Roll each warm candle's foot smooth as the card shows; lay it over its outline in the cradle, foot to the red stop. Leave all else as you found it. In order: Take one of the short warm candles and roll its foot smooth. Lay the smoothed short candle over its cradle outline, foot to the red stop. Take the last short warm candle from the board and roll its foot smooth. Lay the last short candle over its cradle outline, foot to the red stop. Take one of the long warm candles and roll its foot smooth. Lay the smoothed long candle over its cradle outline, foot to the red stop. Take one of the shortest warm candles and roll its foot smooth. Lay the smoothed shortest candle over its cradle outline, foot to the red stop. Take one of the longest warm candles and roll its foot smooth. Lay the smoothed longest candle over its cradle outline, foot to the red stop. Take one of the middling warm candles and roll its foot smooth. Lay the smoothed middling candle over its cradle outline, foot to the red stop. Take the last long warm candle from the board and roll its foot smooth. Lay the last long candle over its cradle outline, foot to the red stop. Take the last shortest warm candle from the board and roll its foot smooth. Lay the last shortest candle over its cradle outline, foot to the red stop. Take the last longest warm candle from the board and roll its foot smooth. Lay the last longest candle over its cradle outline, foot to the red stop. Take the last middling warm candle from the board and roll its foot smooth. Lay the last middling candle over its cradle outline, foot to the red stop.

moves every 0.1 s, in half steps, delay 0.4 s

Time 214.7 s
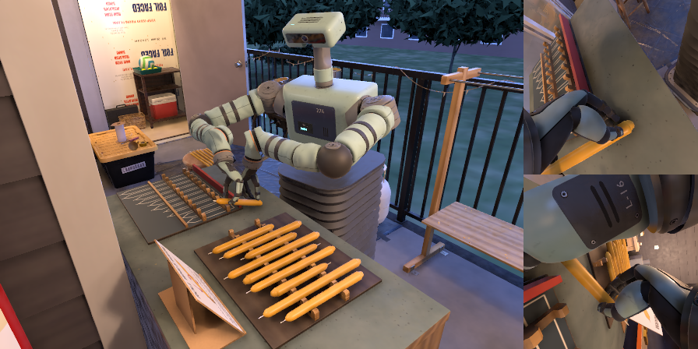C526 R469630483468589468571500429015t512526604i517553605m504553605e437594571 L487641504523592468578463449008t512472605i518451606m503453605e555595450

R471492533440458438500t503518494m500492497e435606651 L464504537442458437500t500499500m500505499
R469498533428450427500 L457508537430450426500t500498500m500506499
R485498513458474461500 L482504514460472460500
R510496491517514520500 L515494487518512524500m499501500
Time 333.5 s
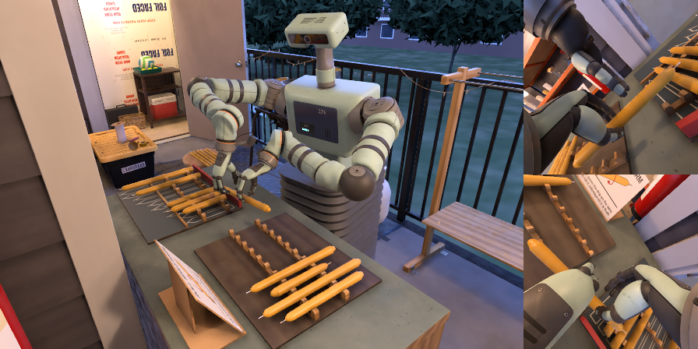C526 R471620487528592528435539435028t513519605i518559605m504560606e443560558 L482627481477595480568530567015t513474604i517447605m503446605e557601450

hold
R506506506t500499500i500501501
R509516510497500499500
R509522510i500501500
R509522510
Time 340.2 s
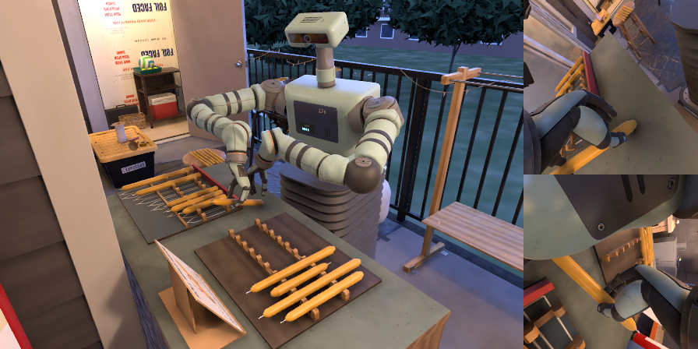C526 R472629481450586491560527425015t512525604i519552605m504553605e439579562 L491635503506598483576484437027t512480605i518441606m503441605e559594447

Lt500497500i500503500m500502500
Lt501492498i500506498m500504499
Rt503519494i498486495 Lt500500501i500501500m500502500
R503498501503500503500 L504498499503502503500t500497499i500503500m500502500
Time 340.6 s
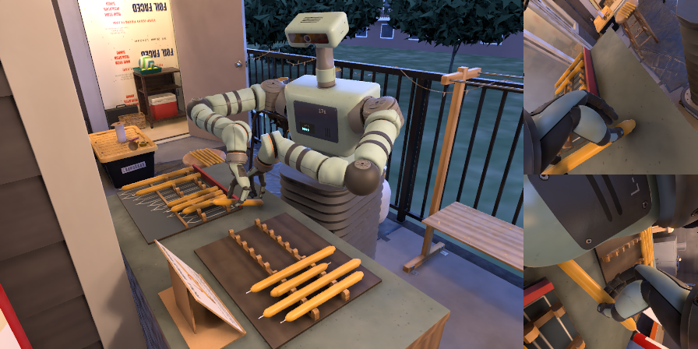C526 R472629481450586491560527425015t512525604i519552605m504553605e439579562 L490638503507598484578484440008t513470604i518450605m503448605e559596448

R505498496516510518500 L511502494516512518500t499504501i500497501m500499501e550548492
R508498493530522534500 L517506488530520534500t500503501i500498501m500500501
R513498489534526539500 L517510482534522539500
R512496492526518529500 L512512484524518530500m500501500
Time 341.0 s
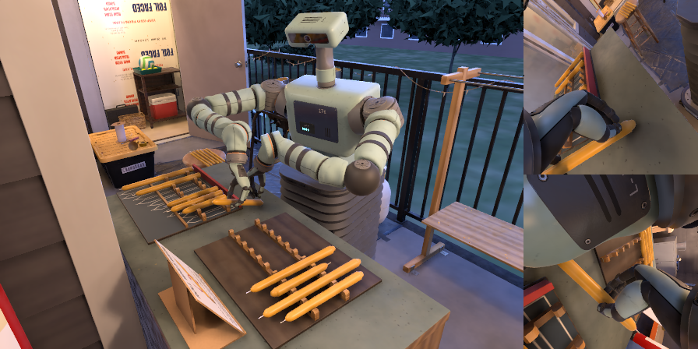C526 R472629481449586491560528425015t512525604i517552605m504553605e440579562 L490638503506599484578486439003t513468604i518453605m503451605e560596448

R499492504489492491500 L494506502489492491500
R485488518450466449500 L477500520452466448500
R471490528432454427500 L462502531434454427500m500503499
R473496526435456431500 L465504528435456431500t499499500
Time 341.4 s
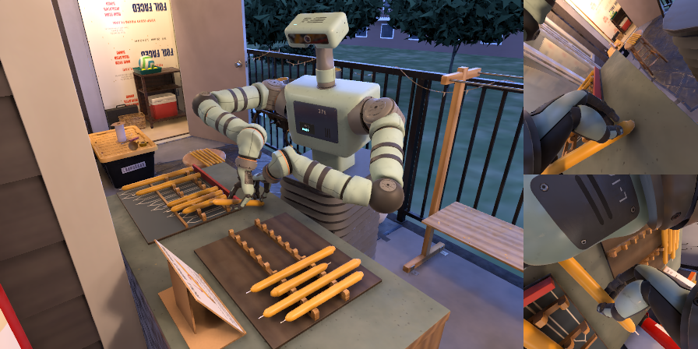C526 R473629480431570518538556427015t512525604i517552605m504553605e451570546 L492640501481598507567518428008t513470604i518451606m503450606e578611447

R494496506482490483500 L494498506480488483500e459474522
R517496486535528543500 L526490483538526545500t499496499
R537498471563544570500 L545492464565544571500t500496499
R531500473565544571500 L541498464566544573500
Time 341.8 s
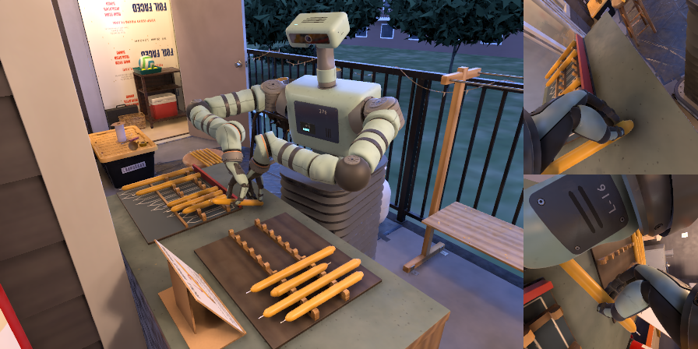C526 R470629482471590468573499431015t512525604i517552605m504552605e435588576 L487641504530590468579458456010t513474605i518451606m503451605e544587455

R507494496521516527500 L509500489521514527500t500498499
R485488519466478467500 L478500518466476465500
R469492535437458430500 L458502539437458430500
R468496531431454424500 L459506534432452425500t499498500
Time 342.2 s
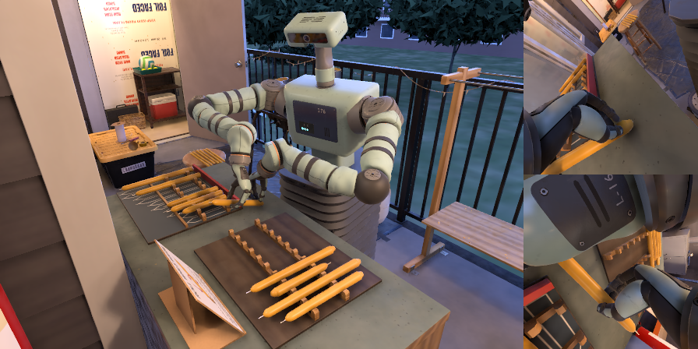C526 R474629478432572514541553426015t512525604i517552605m504553605e448572549 L493640500483598504570515430007t513469604i518451606m503449606e575609447

R489496510470480472500 L490500508472480471500
R515496487526520536500 L524490482528520535500t499495499e589568456
R538498469561542566500 L546492466562544568500
R534500470568548575500 L545498462568548575500t499497499
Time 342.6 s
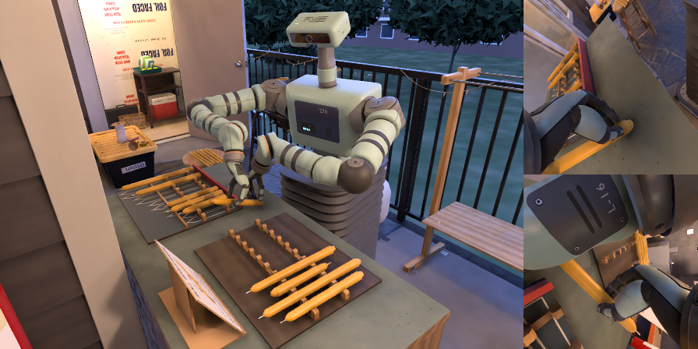C526 R469630483472590468572498431015t512525604i517552605m504552605e435587575 L486641505531589466579456457009t513472605i518451606m503451605e545588455

R511494494531524538500 L514500485531522538500m500501500
R487488519474484477500 L482500514476482476500
R471492533441460435500 L462502538443460434500
R468496531431452424500 L457506537431452424500t500499500m501503499
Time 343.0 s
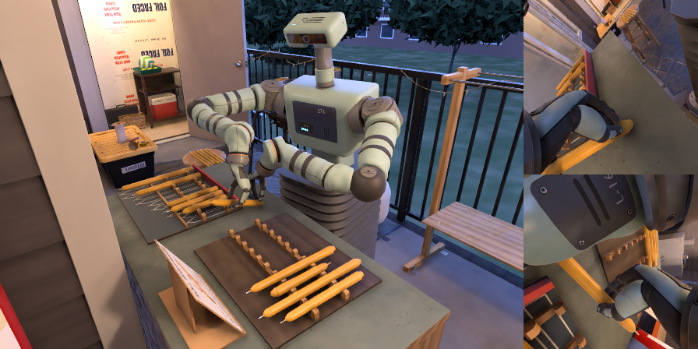C526 R473630479435575511544550426015t512525604i517552605m504552605e447572549 L492640501487599501571510430006t512469604i518451606m503450606e574608447

R485496513459474459500 L481502512460472460500
R510496491516514522500 L517494486518512524500t500495499m500501500
R533500472558538563500 L543492469558540563500m500499500e664626441
R536500469568546575500t502520493i500487495m500495498 L546496462569548576500t500496499
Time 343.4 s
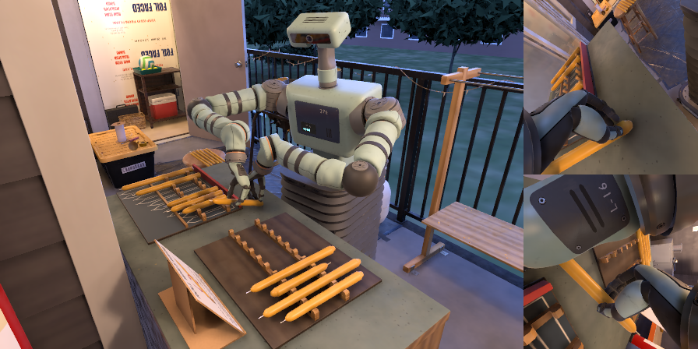C526 R470629482467590472571504430015t512525604i517552605m504552605e435586574 L488641505526592470579462453009t512473605i518451606m503451605e547589454

R515496489541530548500 L522500478541530550500
R492490513486494488500 L489500510486490490500t500499500
R474492530447464441500 L465502534447464441500m499503499
R467496534432452425500 L455506538434452425500t499500500m499504499
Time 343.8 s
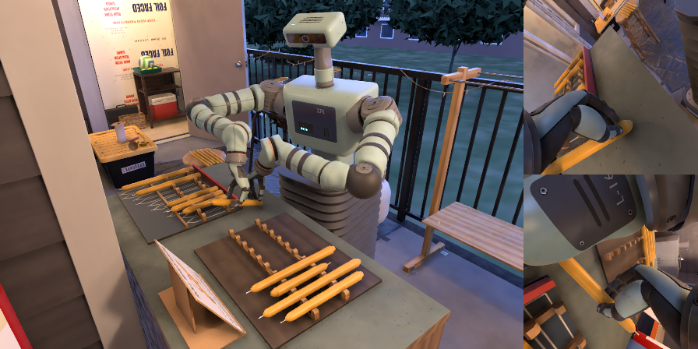C526 R474630478433574512543551426015t512525604i517552605m503553605e446573551 L493640500485599502571512430006t513468604i518451606m504449606e573607447

R479496519450466449500e464572615 L475504519452464448500t500498500
R505496496505506509500 L510494492505504509500m500501500
R530498476552536557500 L536490474553538559500t500496499m500499501
R538500467568546575500 L546496462568548575500
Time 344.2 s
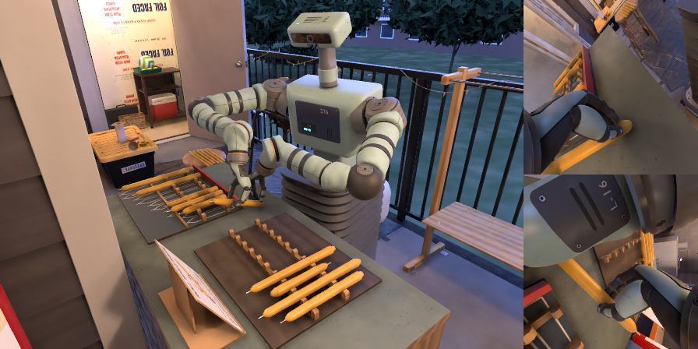C526 R469629483469590470571502430015t512525604i517552605m503553605e436585572 L487641505527591468580460455009t513472605i518451606m503452605e549591453

R522498482551536559500 L529500472551534559500m501500500
R497490509496500501500 L495500504499498503500m501502499
R478490528451468446500 L470502531454468448500t499499499e368418515
R465494534434454425500 L456504539434454425500t499500499m500504498e313376552
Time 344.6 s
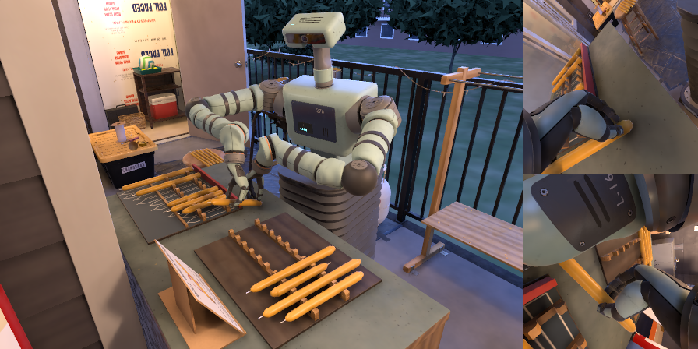C526 R473630479439579505550543425015t512525604i517552605m503553605e445574553 L492640501493600495574502432007t513469605i518451606m503449606e570604446

R474496523442462439500 L468504525442460439500t499498499
R500496500493498498500 L503496497495496497500t499496499m500501500
R525500479546530550500 L532490477546532552500
R538500467568546573500 L546494462568546575500m500499501
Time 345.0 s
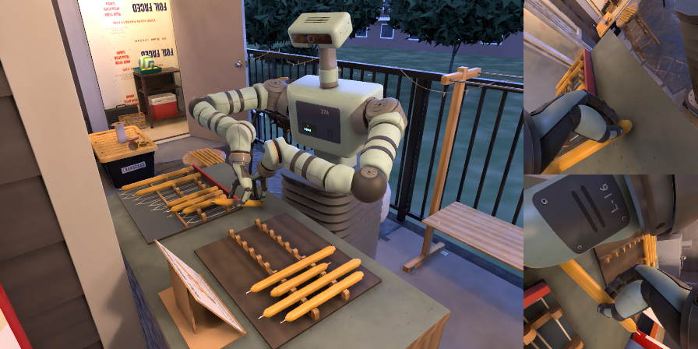C526 R471629482461590478568512428015t512525604i517552605m503553605e436583570 L489641504520595474580469448009t513472605i518451606m504451605e551592452

R526498477560542567500 L536500467560540567500t499498500
R501492504509508514500 L501500497509506514500
R481490525456472455500 L473500526459472457500m500502499
R466494536435456429500 L456504539435456429500m500504499
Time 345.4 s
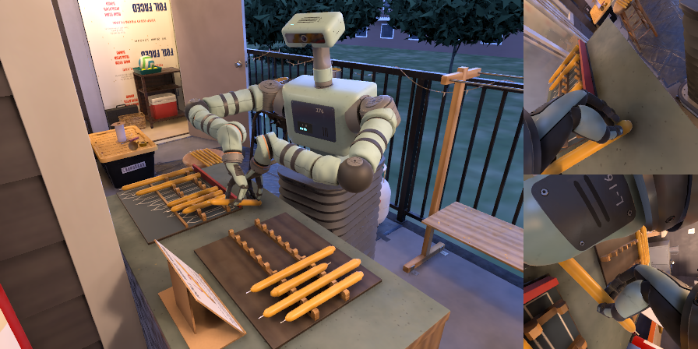C526 R472630480441581502552540424015t512525604i517552605m503553605e444575555 L491640502496600493575498434007t513470604i518451606m504450606e568603447

R469496527435456431500 L463506529435454431500m500504499e329384574
R495496504482488483500 L496498501482488485500m500501499
R520498483537526543500 L527490481540528546500t500495499
R538500469565544571500 L545492464567544571500t500496499m500499500
